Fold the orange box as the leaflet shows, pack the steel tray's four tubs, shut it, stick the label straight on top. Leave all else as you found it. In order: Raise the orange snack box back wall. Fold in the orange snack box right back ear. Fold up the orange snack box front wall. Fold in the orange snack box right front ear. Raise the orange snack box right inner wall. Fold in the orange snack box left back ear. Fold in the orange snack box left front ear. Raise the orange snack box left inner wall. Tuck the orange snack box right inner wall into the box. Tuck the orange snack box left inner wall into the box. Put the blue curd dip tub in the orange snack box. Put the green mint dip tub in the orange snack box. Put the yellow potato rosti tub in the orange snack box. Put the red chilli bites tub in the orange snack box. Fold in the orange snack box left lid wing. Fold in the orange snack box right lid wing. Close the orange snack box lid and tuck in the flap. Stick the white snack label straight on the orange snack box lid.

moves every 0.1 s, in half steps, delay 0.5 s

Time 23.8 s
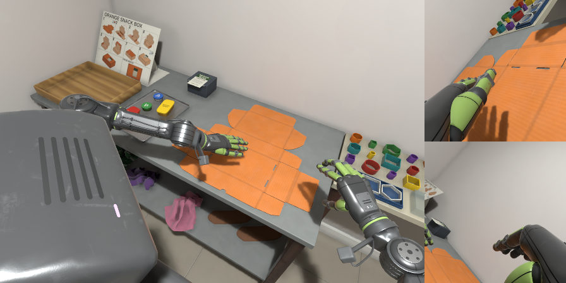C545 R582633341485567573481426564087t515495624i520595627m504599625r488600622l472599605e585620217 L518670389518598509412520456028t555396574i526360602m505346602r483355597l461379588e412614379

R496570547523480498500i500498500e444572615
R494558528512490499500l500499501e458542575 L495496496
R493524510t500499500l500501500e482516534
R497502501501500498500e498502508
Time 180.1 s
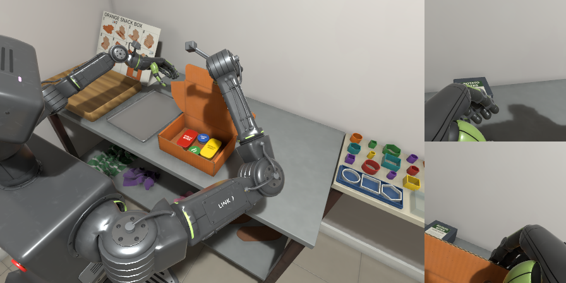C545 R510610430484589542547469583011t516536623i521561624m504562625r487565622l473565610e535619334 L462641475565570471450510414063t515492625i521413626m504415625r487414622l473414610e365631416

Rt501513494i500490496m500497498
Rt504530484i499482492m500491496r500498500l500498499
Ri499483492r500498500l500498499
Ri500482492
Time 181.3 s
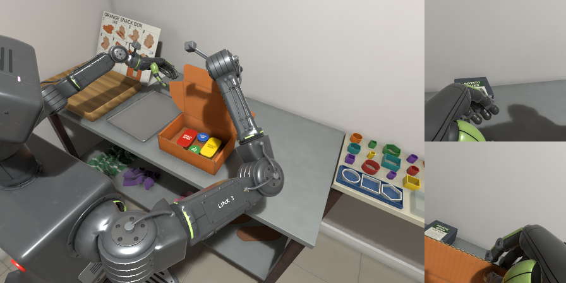C545 R510610430485589542547469583000t519544621i527555624m504555623r487555622l472557609e535619334 L462641475565570471451510413060t515491625i521416625m504415625r487415622l473413609e365631416

hold
hold
L499496497
L500496500
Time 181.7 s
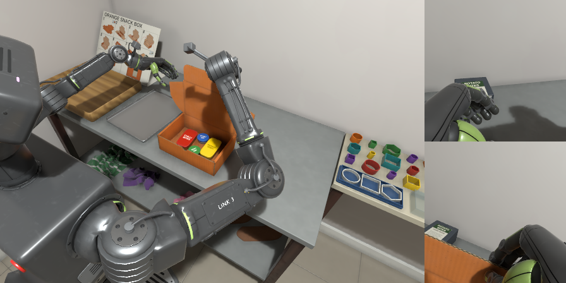C545 R510610429485589543547469583000t518544621i522556624m504555624r488554622l473556609e536620333 L461641475565570471451510413060t515491625i521416625m504415625r487415622l473413609e365631416

Rt500526485m501492496l501499499 L500496500
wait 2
R501506498l502500500
R501508498
R501510498
R501512498
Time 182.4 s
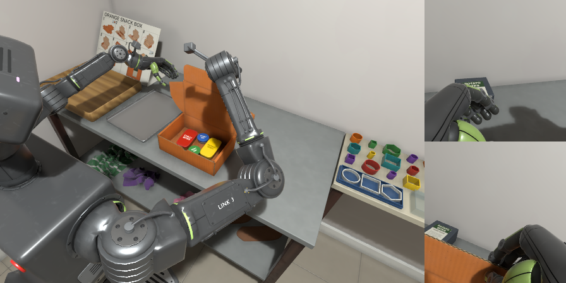C545 R510610429484589543547469583000t518544621i523556625m504555623r488554622l473556609e536620333 L461641475565570471451510414060t515491625i521416625m504415625r487415622l473413609e365631416

hold
Rt499526486l499500500
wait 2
L519506487
R501514498t499525486i496478489r500494497l501499499 L539514478
L549518474
L545516475
Rl500501500 L530510468500504500500
L512506459500508500500
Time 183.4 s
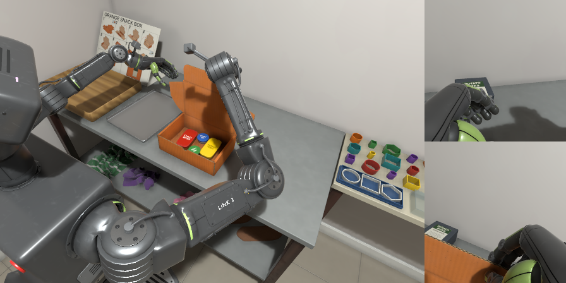C545 R510610429485589543547468582000t518544621i523556625m505555623r488554622l474557609e536620333 L461641475565570471451510413060t515491625i521416625m504415625r487415622l473413609e365631416

L498502453500512500500
Rt499525487l499501500 L492500450500514500500
L496498447500518500500t500501499
L505494447500520500500
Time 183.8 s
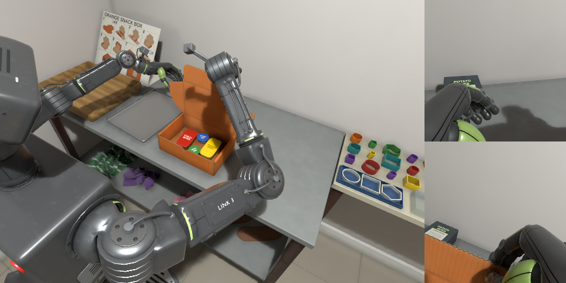C545 R509610429484589543547468582000t517544621i522556625m505555623r487554621l474557608e536621333 L469644471565570471451510414060t515491625i521416625m504415625r487415622l473413609e370633416

L517494449500516500500t501504499
L527494451500512500500t502496500i500506500m500505500r500505500l500504500e508498502
L530494454
Rt499525486i497481490r502491496l501497499 L530492459t503495501i500506500m500505500r500505500l500504500
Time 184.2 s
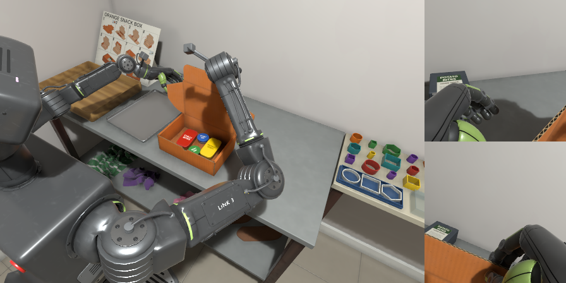C545 R509610429484589543547468582000t517545621i522556625m505555623r487554621l474558608e536621333 L471645461563570466444510418058t515489625i521416625m504415625r487415622l473413609e366636415

L528494469i500504500m500505500r500505500l500504500
L523494480t505498501m500501500r500505500l500505500
L520494485t505487498i500508499m500504499
L519494487t506482496i500511499m500506499r500504500l500504500
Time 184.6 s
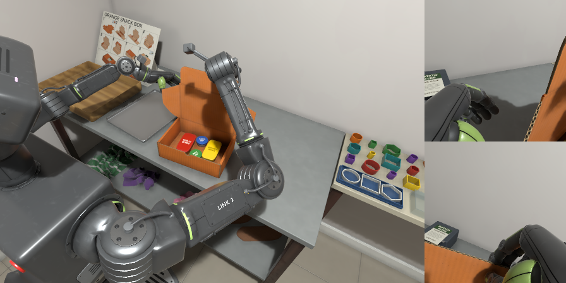C545 R509610429484589543546468583000t516544622i522555624m505556624r487557622l473562609e536621333 L473645451558570459435510425056t512488624i521417625m504416625r487416622l473415609e366636415

L518494489t506479494i500513498m500508498
Rt500526487i495481491l501496499 L517496492t504491498i500508499m500507499r500504500l500504500
L515496496t501518504i500495501m500501501
L514496498t500520506i500494502m500501502r500504500l500504500
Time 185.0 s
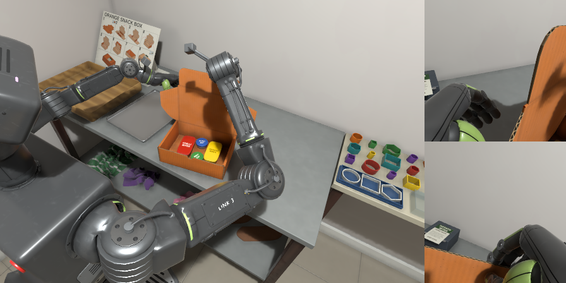C545 R509610429483589543546469583000t516543621i524554624m505556624r487557622l473564609e536621333 L477644445558571459434510426041t510479624i521423625m504422625r487422622l473420609e368636415

Ri498482491l501497499 L512494497t500520505l500502500
L513494495t501508502i500502500m500503500r500504500l500503500
Ri499484492 L513494495t503496500m500501500
Ri501485493l502497500 L513496495t504485497i500506499m500503499r500504500l500504500
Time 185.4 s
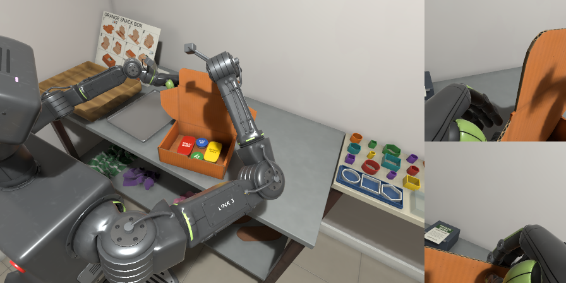C545 R509610429483589543546469583000t516543621i524554624m505556624r487557622l474564609e536621333 L481643443558570458434510426008t515457619i521437623m504430623r487427622l473425609e370636415

L510496498t504475492i500511497m500505498
L509496500t503476491i500512497m500507498r500504500l500505500
L506496501t503476488i500514495m500508497
L505496503t502487494i500509497m500506498r500504500l500504500
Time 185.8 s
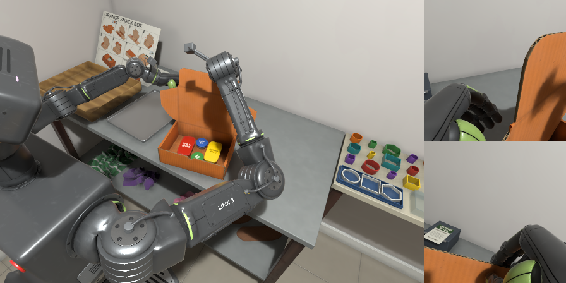C545 R509610429483589543546469583000t515543621i519554624m505556624r487557622l473565609e536620333 L483643444558570458434510426028t512475624i521431625m504431625r487431622l473429609e373636416

L505496504t501496499i499506498m500502500l500503500
Rt501524488m500491495r502490495l500497499 L505496503t499522508i499495502m500496503r500499500l500499500
L503498499t499522507i500495502
L499500497t499521505i501492502m500493502r500495500l500494500
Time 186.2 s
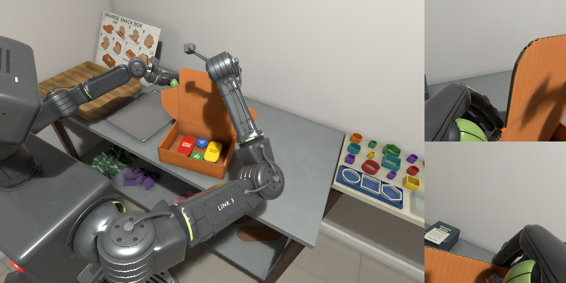C545 R509610429483589543546468583000t515543621i518554624m505556624r487557622l474565609e536621333 L485642443558570458434510426000t516452618i521442623m504437624r487435622l472433609e374635416

L497500496t500511502i500496501r500496500l500496500
Rr501491496 L495500496t500510501i500495500m500494500r500495500l500495500
L494500495t500510501r500496500l500496500
L494500495t500511500i500495500m500496500r500495500l500495500
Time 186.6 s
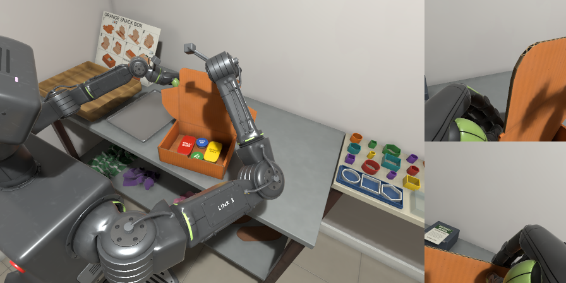C545 R509610429484589543546468583000t515543621i518555624m505556624r487557622l474565609e536621333 L486642444558570458434510425000t516452619i521441623m504440623r487439622l472437609e376635416

L492500494t501512500i500496500m500496500r500495500l500496500
L487502494t501512499i500495500m500495500r500495500l500495500
L484504497t501513500i500495500m500495500r500496500l500495500
L481504498t501514499i500495500m500495500r500495500l500495500
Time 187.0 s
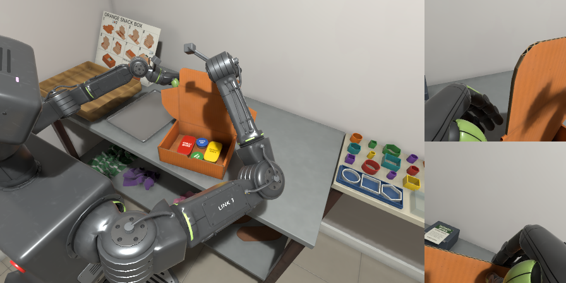C545 R509610429484589543546468583000t515543621i518555624m505556624r488557622l474565609e536620333 L486642444558570458434510425021t515470624i521434625m504434625r487434622l472432610e375635416

L478502499t501515500i500496500m500496500r500496500l500496500
L478500501t501517499i500495500m500495500r500494500l500495500
L474496512t501515500r500496500
L469492523t502515499i500495500m500495500r500495500l500495500
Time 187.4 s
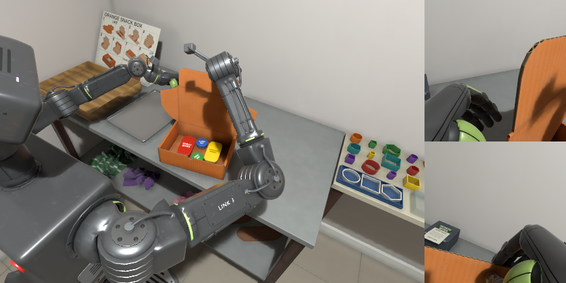C545 R509610429483589543546469583000t515543621i518554624m505556624r488557622l474566609e536620333 L484642444558570458434510426035t515478624i521428625m504428625r487427622l472425610e374635416

L467486529t502511500
Rt502523489m500490495l499496500 L464478530t501501500i500501500m500501500r500501500l501501500
L455450534t499493501i500502500m500502500
L448428535t499494501m500501500e484458510
